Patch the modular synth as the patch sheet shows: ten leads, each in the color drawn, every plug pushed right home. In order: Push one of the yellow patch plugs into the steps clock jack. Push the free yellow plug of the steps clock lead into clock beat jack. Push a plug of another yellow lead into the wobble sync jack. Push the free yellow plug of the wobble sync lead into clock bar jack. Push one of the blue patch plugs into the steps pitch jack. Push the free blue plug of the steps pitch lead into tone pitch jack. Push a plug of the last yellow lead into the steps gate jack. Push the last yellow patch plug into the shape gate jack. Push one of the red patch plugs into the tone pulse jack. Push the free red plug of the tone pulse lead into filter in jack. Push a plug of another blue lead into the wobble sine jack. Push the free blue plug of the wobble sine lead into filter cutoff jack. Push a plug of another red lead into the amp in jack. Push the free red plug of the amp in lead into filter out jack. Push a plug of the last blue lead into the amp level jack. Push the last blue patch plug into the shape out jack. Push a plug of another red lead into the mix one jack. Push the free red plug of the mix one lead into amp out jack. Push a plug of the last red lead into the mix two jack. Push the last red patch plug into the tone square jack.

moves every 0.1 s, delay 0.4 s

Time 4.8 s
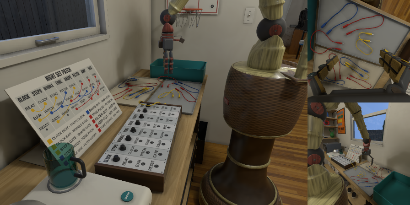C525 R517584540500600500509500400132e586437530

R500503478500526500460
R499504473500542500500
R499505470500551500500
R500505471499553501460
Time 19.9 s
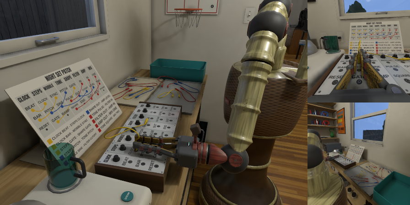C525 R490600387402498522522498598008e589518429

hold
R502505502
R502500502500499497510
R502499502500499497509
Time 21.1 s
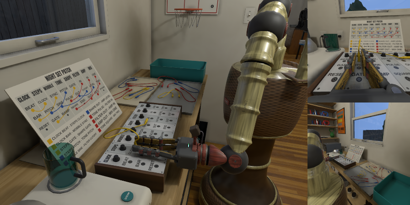C525 R490601387402500521521497598017e589517429

R551495489
R561489487
R559479489499501500507
R540462499495504500500
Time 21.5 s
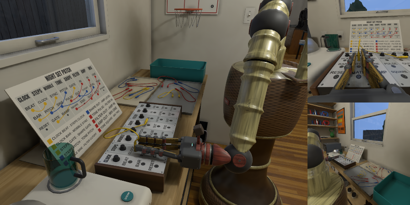C525 R494601386402500521521497598017e590516428

R518448509488507499500
R502452517475514499500
R497467521464520499500
R494480521459524501500
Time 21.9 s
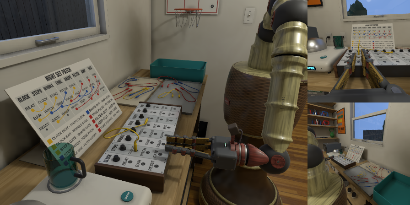C525 R517596382402500521521498598017e604510424

R493486520458527503500
R492491522458529505500
R492493523459530507500
R492495524462531509500
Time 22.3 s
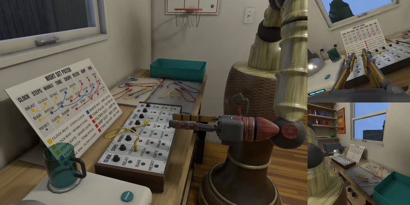C525 R518580388408514538540533586024e606492427

R492496523463532510500
R492499523465533511500
R491499523466535512500
R492499523468536512500
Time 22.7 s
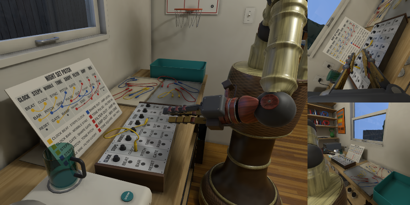C525 R514577396426537557561573532024e601486432

R492498522469537513500
R492498522471539513500
R492498522472540513500
R492499522474541512500
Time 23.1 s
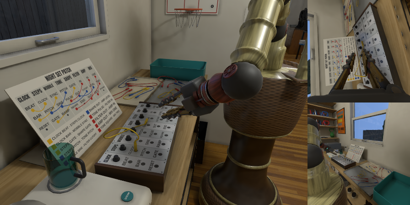C525 R510577405449558564548581465024e593482438

R492499522475542512500
R491498522476543512500
R491498522477544511500
R492498521478545510500
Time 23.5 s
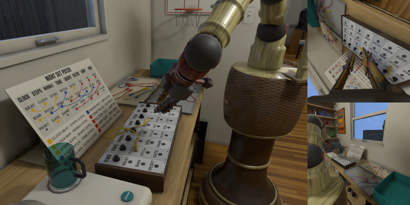C525 R506578414471576558501560420024e585476447

R492498521479545509500
R492499521480546508500
R491500521481547507500
R491503522482547505500
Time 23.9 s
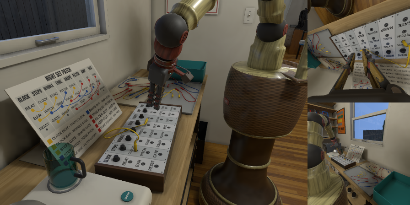C525 R502578423491592538436524427024e578468462

R490505523482545504500
R490513523486535503500
R491520521491524502500
R495520513496512501500
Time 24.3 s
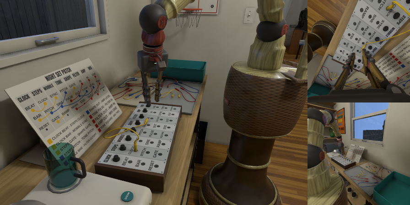C525 R498579430499598518404504472024e576464472

R499513505
R501505501
R502500501
hold
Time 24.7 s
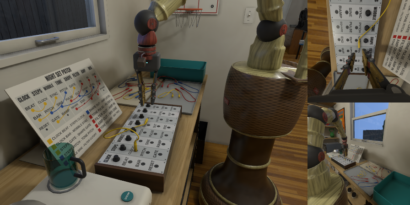C525 R493586439500600500402500518024e573462483

hold
hold
hold
R501502496500500500496
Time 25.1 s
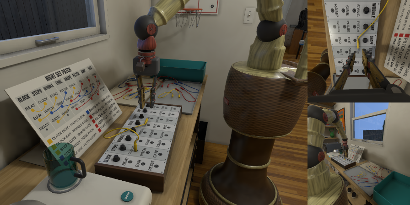C525 R493588439500600500402500518024e572463483

R500508490
R500517483
R499523480
R499524484
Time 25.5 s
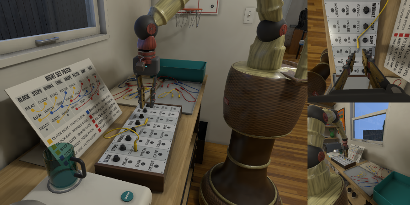C525 R493588438500600500402500518024e572463483

R500520491
R501512498
R502505501
R501501500
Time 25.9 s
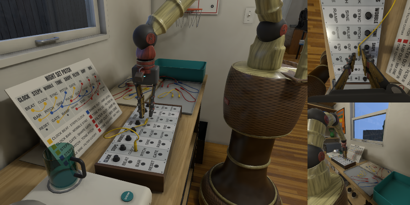C525 R493596432500600501402500517020e570469479

R500500499
R500501499
R501501500
R501501501
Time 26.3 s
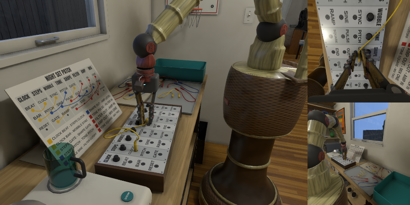C525 R493601430500600500402500518020e568473476

hold
hold
R501501501500500500490
R501501501500500500490
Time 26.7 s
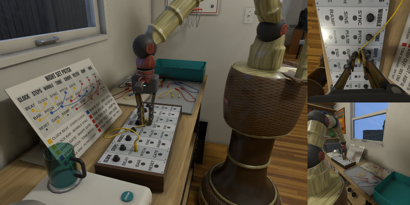C525 R493602429500600500402500518020e567474476

R501501501500500500490
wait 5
R502501501500500500484
hold
hold
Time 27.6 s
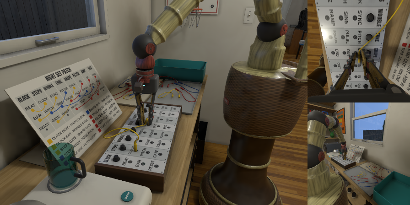C525 R493602429500600500402500517020e567474476

hold
hold
Re495501497
hold
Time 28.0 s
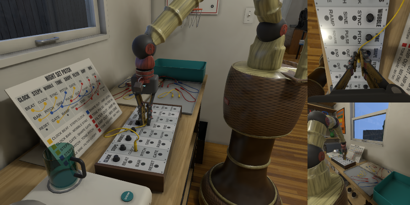C525 R492602429500600500402500518009e567474476

hold
hold
R502492500
R502483498500499500500
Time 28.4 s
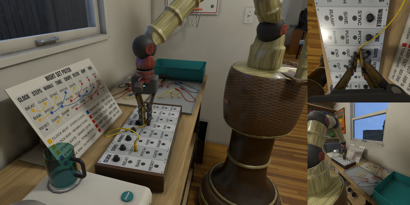C525 R492602429500600500402500518008e567474476

R500465493502492501500
R499453489505483500500
R498457486510470500500
R499473486515459499500
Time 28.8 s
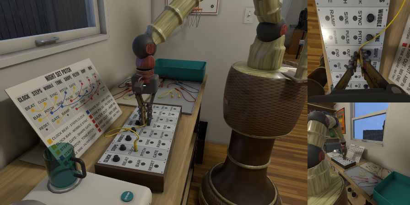C525 R493600429500600500401500517008e568472476

R498486485518453497500
R496488484518452496500
R497490485519452495500
R498491485519453495500
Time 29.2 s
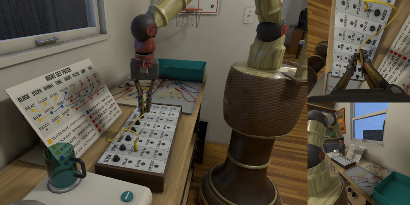C525 R492586424498600509401500487008e570468473

R499494484520454494500
R498496483521455493500
R497498483523456492500
R496498483525456491500
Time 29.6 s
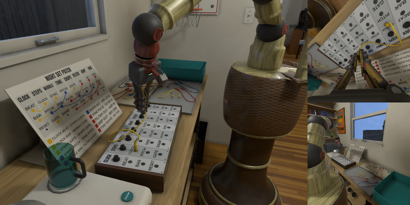C525 R490582417490594531431516429008e571474462

R496497483526457491500
R497497483527459491500
R498497483528460491500
R497498483530461490500
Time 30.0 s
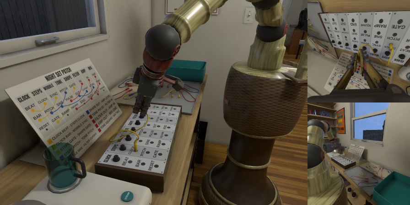C525 R489581409471582550496551414008e575484448

R496497482532463490500
R497498482533464491500
R497498482534465492500
R497496483536467493500
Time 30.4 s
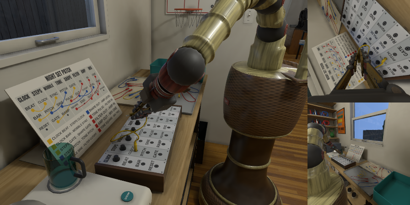C525 R487580402453568556540574445008e579489441

R497497482538469493500
R497498482539471495500
R497497481540472496500
R497498482541474498500
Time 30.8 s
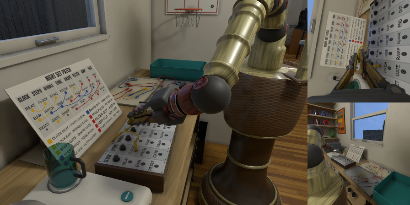C525 R486580394431547555562578510008e584495435

R497498481542476500500
R498502479542478502500
R501515479534483503500
R504528480523489503500
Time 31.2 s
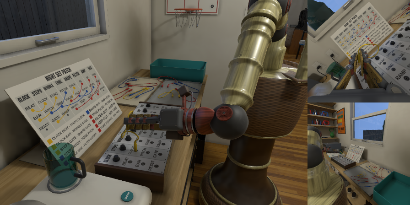C525 R484579385413524543549550572008e587500431

R507531487512494502500
R509526495
R508515501
R505508503
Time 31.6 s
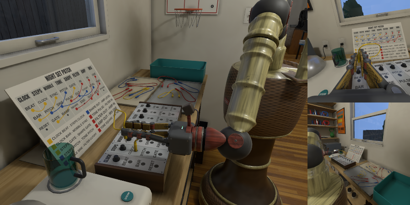C525 R484583376403503525525505597008e589508428

R502501502
hold
hold
hold
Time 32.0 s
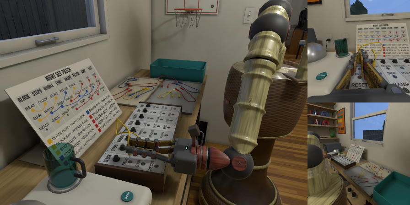C525 R486593373402500521521499598008e590519426

hold
hold
hold
R501497502
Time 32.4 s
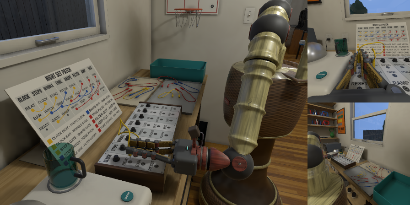C525 R486594373402500521521499598008e590520426

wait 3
R500501502501500500500
R500505502
R500506502
R501504501
R501504502
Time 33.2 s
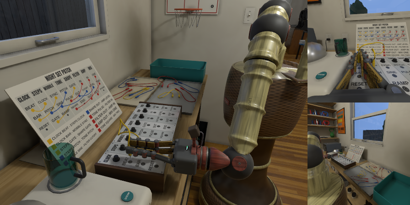C525 R486594374402500521521499598008e590519426

R502506502
R502507502
R502508502
R502510501
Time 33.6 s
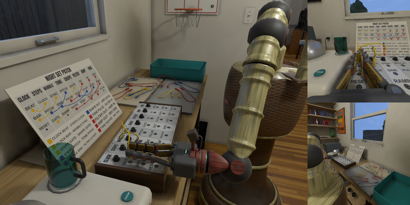C525 R486597374402500521521498598008e589522426

R502513502
R502515502
R502516502
R502513502
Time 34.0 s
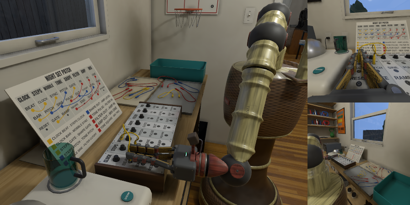C525 R486599374402499521522498598008e589525426

hold
hold
R502506502500500497500
R502501502500500497510
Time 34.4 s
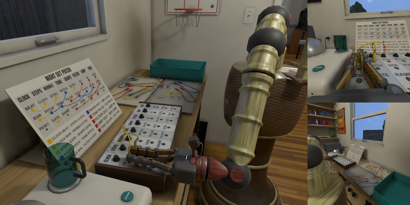C525 R486601374402497522522499598008e589529425

R502499502500500497509
hold
hold
hold
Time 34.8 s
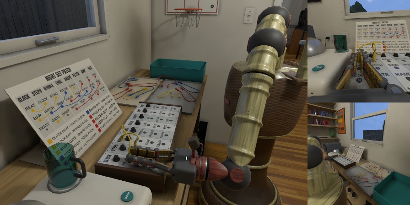C525 R486601374402498522522498597008e589529425

hold
hold
hold
R502497502
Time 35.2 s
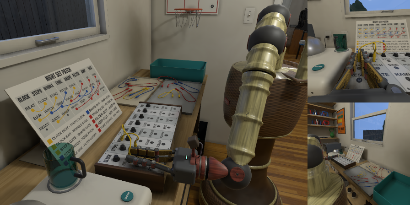C525 R486601374402499522522498598012e590528425

R507497500
R516497497
R534496493
R550494490
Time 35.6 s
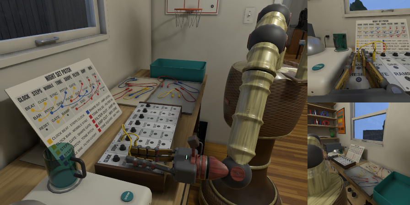C525 R487601374402500522522498598017e590527425

R561490488
R560482489500500501507
R544464499
R524444509500501500500
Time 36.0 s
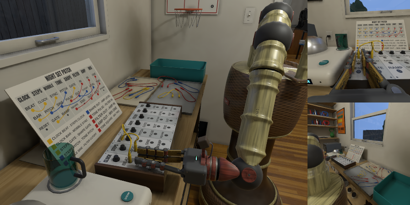C525 R496601372402500522522498598017e593525424

R511431516498502499500
R508429519497504498500
R508432522494506496500
R508437528490509494500
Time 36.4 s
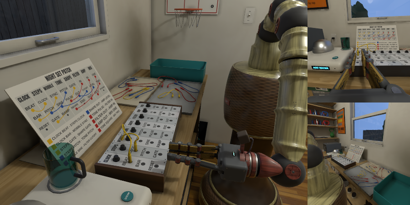C525 R517591369402499521521497598020e606514420

R509453543486513491500
R509471558484515489500
R508490568483516488500
R508502570482516489500
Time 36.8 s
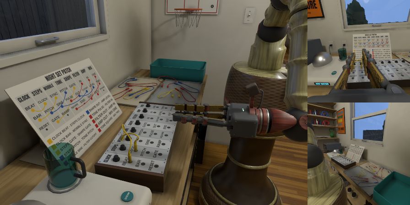C525 R520564377403505525525502597024e609487427

R508509570482516488500
R509511570482516488500
R509510570482516488500
R509510571482516488500
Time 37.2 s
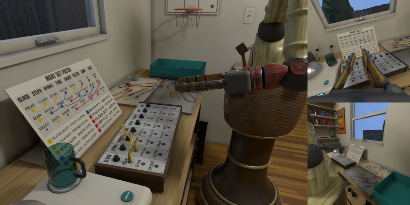C525 R523556404414530540547520586024e611460445

R509509570482516487500
R509510570482516487500
R509510569482516488500
R509510568482516488500
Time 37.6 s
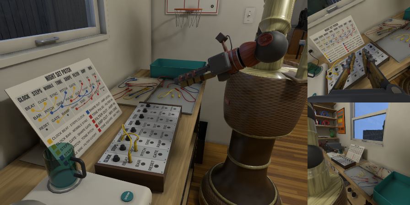C525 R525561428427551546565528571024e609449458

R509509568482515488500
R509509568483515488500
R509509568483515488500
R509509567483515488500
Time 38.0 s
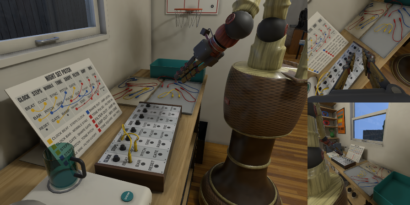C525 R528566460451576542585530544024e609435484

R509509567483515488500
R509511567483515488500
R509517565484514489500
R508525560485513490500
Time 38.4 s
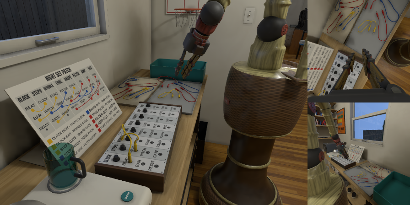C525 R531570484471591531595523521024e610430499

R507540545488510492500
R504551529492507494500
R504550513496504496500
R502540503
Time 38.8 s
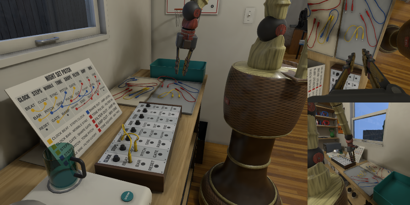C525 R533577511492599511600509497024e606427514

R502525498
R503513498
R502504500
hold
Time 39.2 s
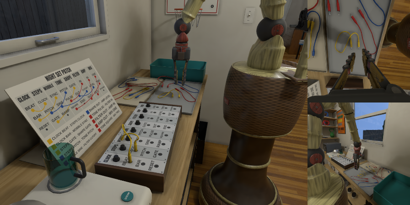C525 R534596522501600500599499487024e589435522

hold
hold
hold
hold
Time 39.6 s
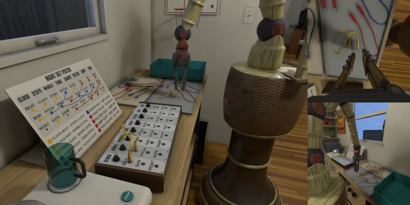C525 R535602522500600501599500487024e583440522

R501499499
hold
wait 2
R500508501499501500500
R500518501
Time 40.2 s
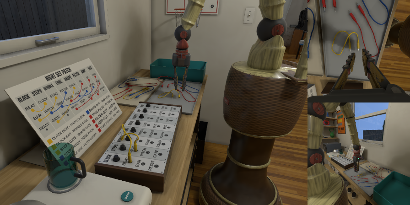C525 R534602521500600501599500487024e583440522

R500528501
R499529501500501501500
R501522501
R502512502
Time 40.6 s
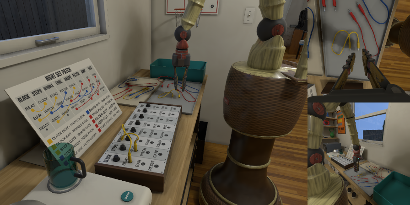C525 R534604521501600500599499487024e580442522

R501503507
R503500512
R503499516
R503499516
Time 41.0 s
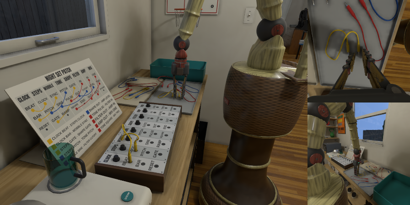C525 R534615521501600500599499486024e574448522

R503499516
R504499515
R503500510
R502502504
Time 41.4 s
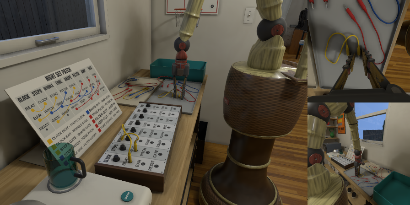C525 R535616526500600500599500486024e574449526

hold
R501502500500500500476
hold
hold
